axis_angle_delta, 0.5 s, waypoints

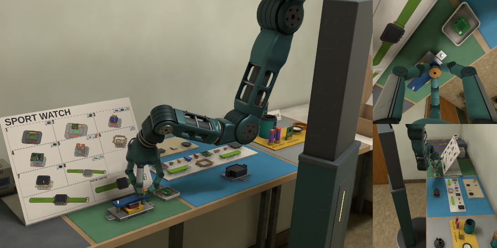R 311 323 58, -1 -1 -100, -100 4 1, 24, tips 0 -20 151, 18 10 151, -17 10 151. Base. Camera -474 1323 694, 51 -80 -32, -83 -56 5

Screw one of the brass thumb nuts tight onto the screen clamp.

position: 0.1 0.0 0.0; rotation: 0.01 -0.01 1.00 17.9; gripper: 0.6; thumb: 0.0 0.7 -0.3; index: -1.1 -0.6 -0.5; middle: 1.0 -0.6 -0.5
